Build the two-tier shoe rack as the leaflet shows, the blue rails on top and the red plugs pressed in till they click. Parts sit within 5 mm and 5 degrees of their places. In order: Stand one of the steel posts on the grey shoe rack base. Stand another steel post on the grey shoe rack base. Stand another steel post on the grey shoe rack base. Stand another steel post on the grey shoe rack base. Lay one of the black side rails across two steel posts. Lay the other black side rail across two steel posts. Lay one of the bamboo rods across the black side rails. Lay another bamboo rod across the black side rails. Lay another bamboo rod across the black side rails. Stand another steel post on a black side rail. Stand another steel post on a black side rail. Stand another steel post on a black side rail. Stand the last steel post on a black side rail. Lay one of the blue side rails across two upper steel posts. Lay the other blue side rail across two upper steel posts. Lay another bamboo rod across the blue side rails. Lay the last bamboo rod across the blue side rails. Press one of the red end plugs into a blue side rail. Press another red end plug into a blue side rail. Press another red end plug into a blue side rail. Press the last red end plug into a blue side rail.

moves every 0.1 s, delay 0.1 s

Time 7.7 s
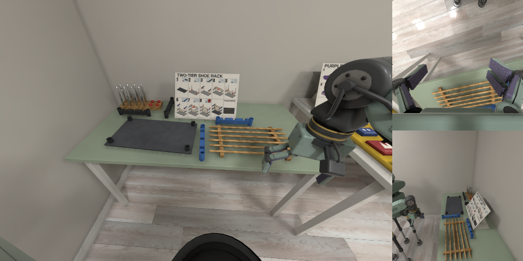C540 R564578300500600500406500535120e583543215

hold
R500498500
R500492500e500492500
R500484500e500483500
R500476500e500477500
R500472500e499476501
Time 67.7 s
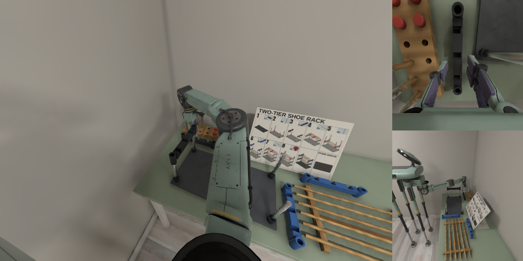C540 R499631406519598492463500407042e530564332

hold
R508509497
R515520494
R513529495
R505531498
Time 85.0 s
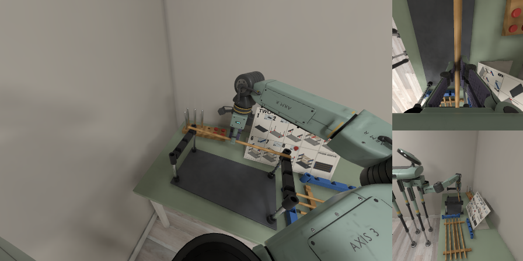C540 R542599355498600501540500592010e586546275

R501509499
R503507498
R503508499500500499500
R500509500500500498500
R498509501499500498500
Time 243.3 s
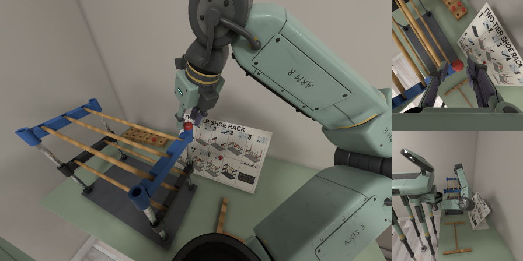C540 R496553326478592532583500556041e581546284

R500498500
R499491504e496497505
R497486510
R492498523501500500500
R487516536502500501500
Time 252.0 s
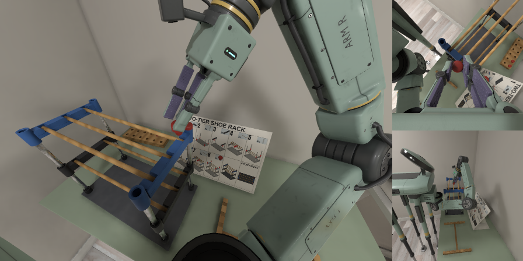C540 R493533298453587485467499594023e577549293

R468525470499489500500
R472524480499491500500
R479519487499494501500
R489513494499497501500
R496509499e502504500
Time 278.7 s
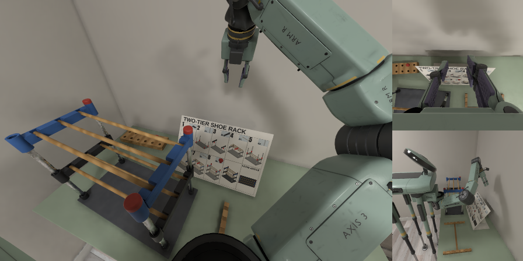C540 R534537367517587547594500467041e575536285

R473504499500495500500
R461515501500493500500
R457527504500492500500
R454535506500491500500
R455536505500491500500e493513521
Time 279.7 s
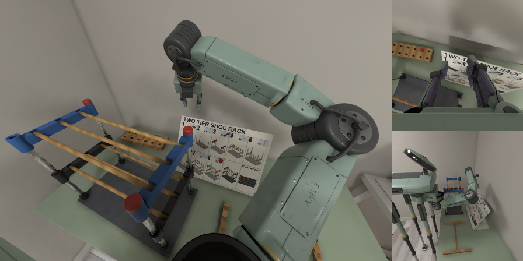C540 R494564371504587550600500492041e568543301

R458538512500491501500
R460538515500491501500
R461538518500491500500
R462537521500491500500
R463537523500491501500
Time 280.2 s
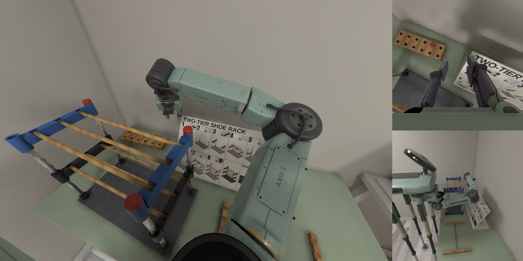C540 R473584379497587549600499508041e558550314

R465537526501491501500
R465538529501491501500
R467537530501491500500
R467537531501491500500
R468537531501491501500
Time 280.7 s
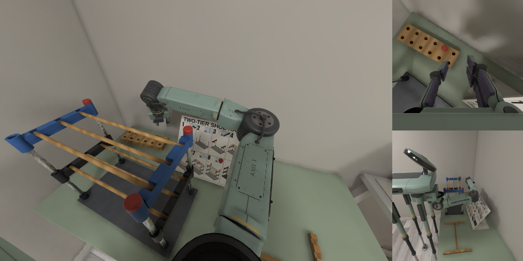C540 R454604393489587548597499524041e545560325

R469536530500491501500
R469535530500491500500
R472532528501492500500
R478527522501494501500
R485521516501496501500
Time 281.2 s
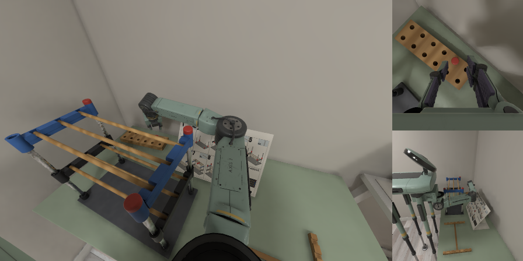C540 R438622407481587545592500539041e529572333

R493514509
R498508504501499500500
R501505502
R501504501
hold
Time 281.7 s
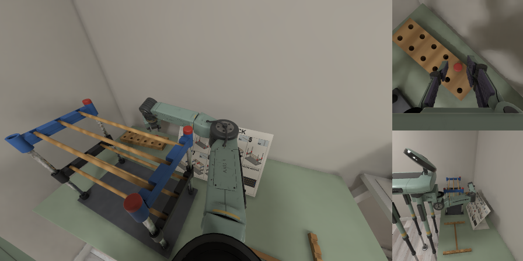C540 R435628411479587545591500542041e524576335

hold
hold
hold
R500509500
R500519500
R500525500
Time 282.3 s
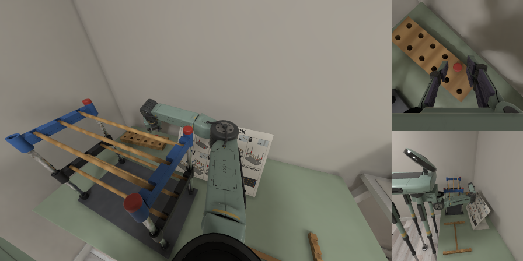C540 R435631411479587545591500541041e524577335

R500523500
R500519500
R500514499
R500507500
R500502500
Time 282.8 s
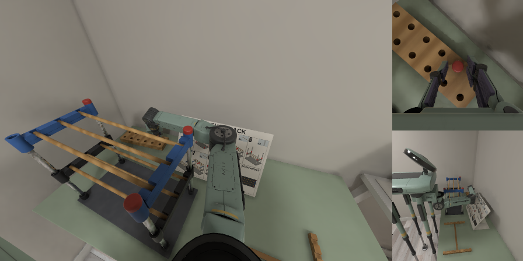C540 R435641410479587545591500541041e524582334

hold
R500500500500500500460
R500500500
hold
hold
hold
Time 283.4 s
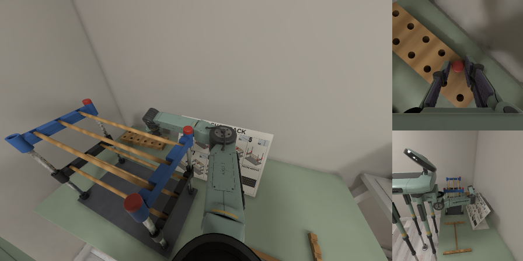C540 R435641410479587546591500541028e524583335

hold
hold
hold
hold
hold
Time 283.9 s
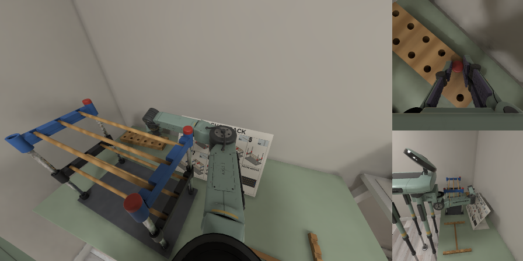C540 R435641410479587546591500541023e524583335

hold
hold
hold
R500500499
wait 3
R500488500
R501475499
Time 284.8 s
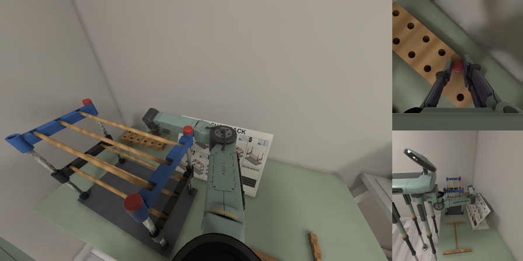C540 R435641410479587546591500541023e524583334

R509461495500502500500
R517456491500503500500
R523453489500503500500
R526454487499503500500
R528455485499503500500e525480490
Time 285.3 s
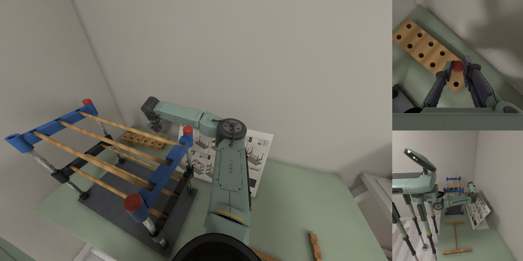C540 R441622407481586547592500539023e531573333

R528456485499503500500
R528456485500503500500
R528456485500503499500
R528456484500503499500
R529455485499503500500
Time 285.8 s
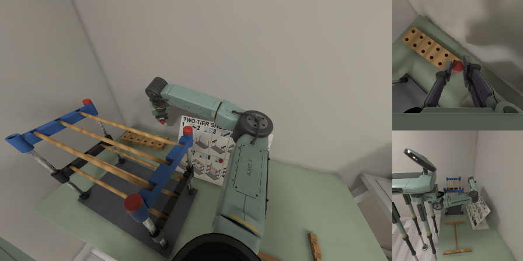C540 R455599399483586548594500533023e544562326

R529456485499503500500
R529456485499503500500
R528456485500503500500
R528456485500503500500
R529456485499503499500
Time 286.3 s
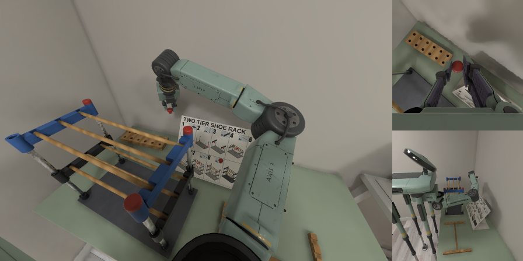C540 R470576391485586548596500528023e553551318

R529456485499503499500
R529455485500503500500e510484483
R528456485500503500500
R529456485500503500500
R529455485500503500500
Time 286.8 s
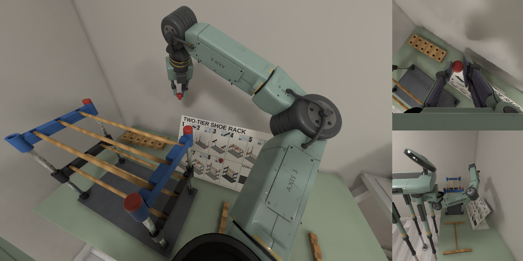C540 R485553383488586549597500523023e559541308

R527458486499503500500
R524462487499503500500
R519471490500503499500
R514478493
R507489497
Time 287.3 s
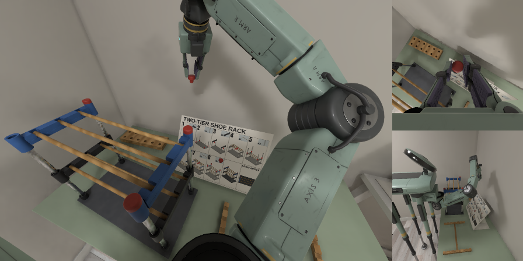C540 R497534376490587549598501519023e561532300

hold
hold
R500500500
hold
R500500500 B498501500
B492504500
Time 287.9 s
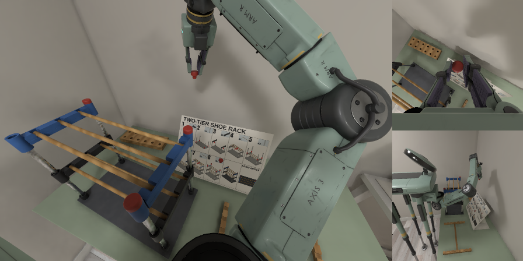C540 R500530375491587549598500518023e561531299

B483509500
B474513500
B465518500
B457521500
B450525500
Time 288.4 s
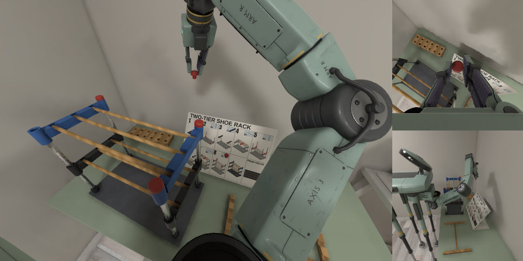C540 R500530375491587549598500518023e563531300

B446527501
B441530501
B438531501
B437531500
B436532500
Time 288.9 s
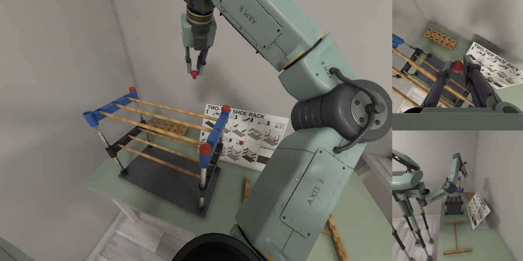C540 R500530375491587549598500518023e564531301

B437532500
B440530500
B443528501
B448526501
B454523500
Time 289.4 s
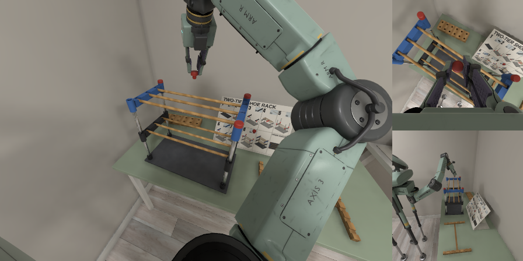C540 R500530375491586549598500518023e564531301

B461520500
B468516500
B477511500
B486507500
hold
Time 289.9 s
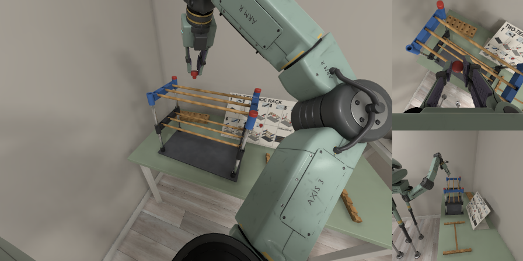C540 R500530375492586550598499518023e562531300

hold
hold
hold
hold
hold
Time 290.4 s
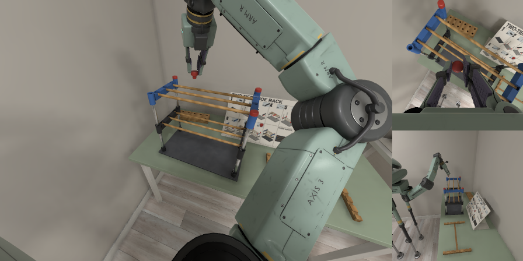C540 R500530375491587549598500518023e561531299

hold
R488503499500502500500
R474507499500504500500
R461510502500506500500e478498518
R455511505500507500500e471502526
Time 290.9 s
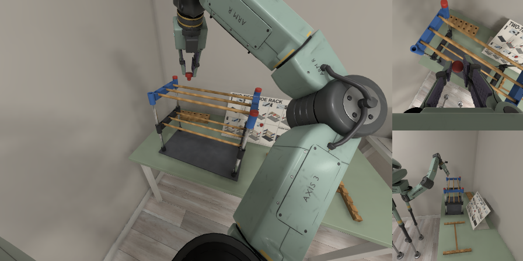C540 R493532375493587550599500514023e559530300

R451513506500507500500e466499525
R450513506500507500500e463500525
R451512506500507501500e461504525
R452513507500507501500e460503522
R454513507501507500500e461499515
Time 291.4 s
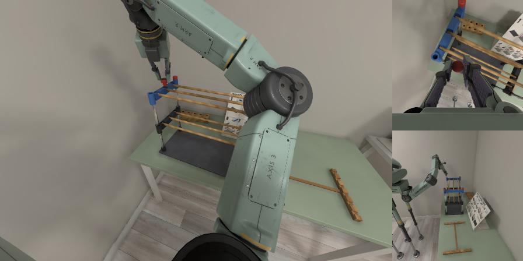C540 R468538378499587549600500501023e541530313

R459510505501506500500
R468509503501504500500
R479508503500503500500
R489508502
R496507501
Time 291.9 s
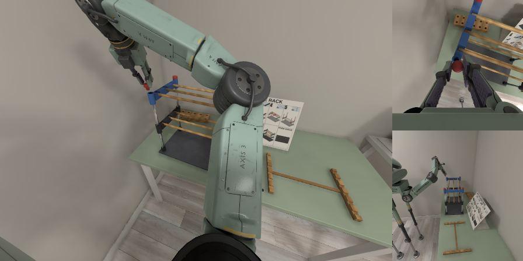C540 R451543380504587549600499492023e524529319

R500506500
R501504500
hold
hold
hold
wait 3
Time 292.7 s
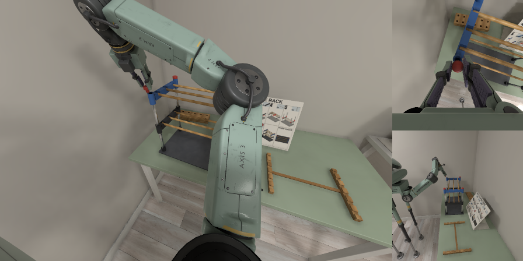C540 R450546381504587550600500492023e524530319

hold
R501501508
R502502515
R502503515
R501504510
R500506505
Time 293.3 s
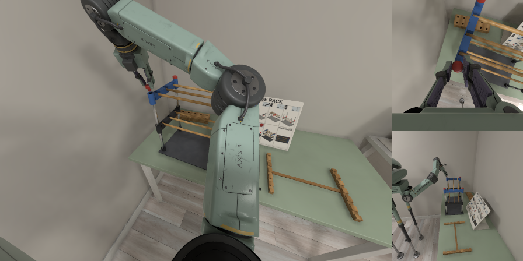C540 R451546385504587549600500492023e523531320

R500510502
R500512500
R500512500
R500511500
R500509500
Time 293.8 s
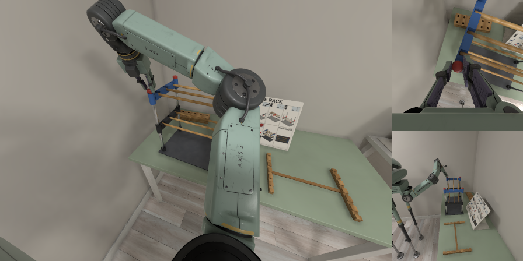C540 R451552386504587550600500492023e524533321

R501508500
R501511500
hold
R500509502
R500505503
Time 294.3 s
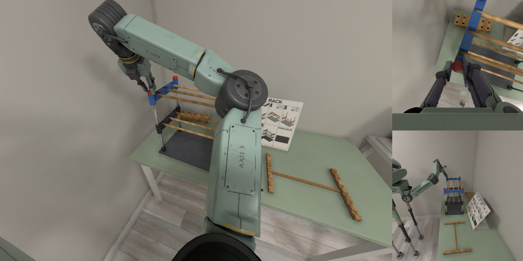C540 R451553386504586551600500492023e526534322

R500501502
R500500502499500500500
R500500501
hold
hold
R500500500500500500518
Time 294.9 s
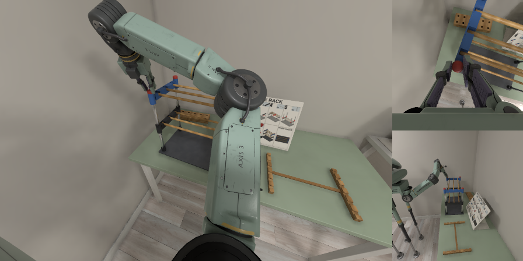C540 R451552386504587550600500492023e525534321

hold
hold
hold
hold
hold
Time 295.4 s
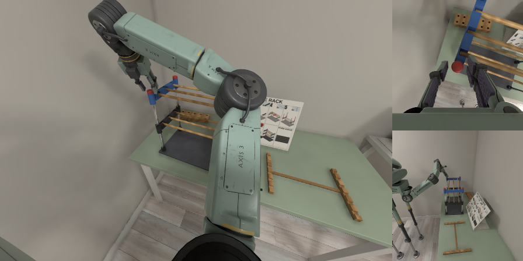C540 R451552386504587550600500492041e525534321

R500494499
R501482497
R503476484
R506480465e512490491
R508489450e521493490
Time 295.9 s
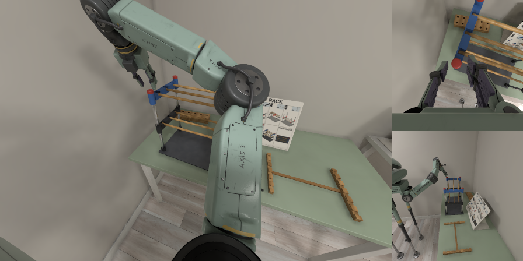C540 R452545382504587550600500493041e525531320

R509495444
R510499443499500500519
R509500446
R508501455
R506501465
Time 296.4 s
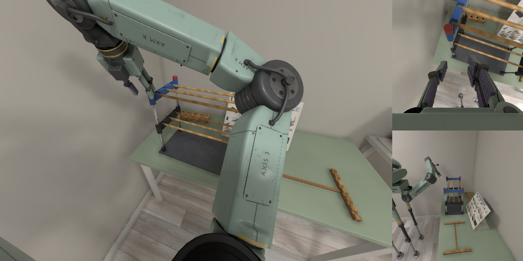C540 R456544354503586551600500493049e536527314

R504501478
hold
hold
hold
hold
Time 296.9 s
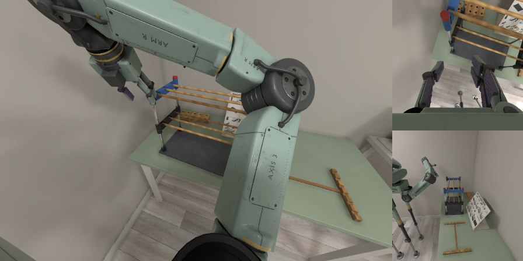C540 R458544347504587550600500493060e539526311

hold
hold
hold
hold
hold
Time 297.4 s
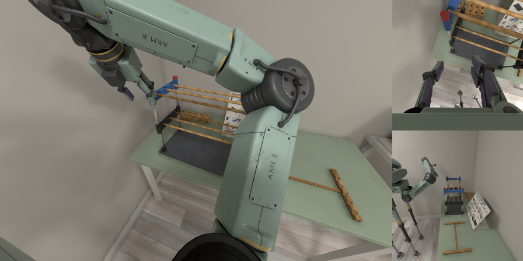C540 R458544347504587550600500493060e539526311

hold
hold
